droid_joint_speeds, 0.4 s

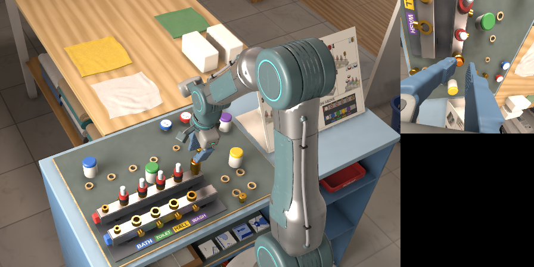R joints 5 12 129 0 24 91, 483 -39 144, 26 -3 -97, 96 -10 26, 23. Torso joints 214. Base. Camera -330 502 1172, 59 -40 -70, -52 -85 5

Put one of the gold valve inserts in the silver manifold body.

[0.21, 0.59, -0.79, 0.05, 0.63, -0.25, 0.66, 0.000, 0.000, 0.000, 0.000]
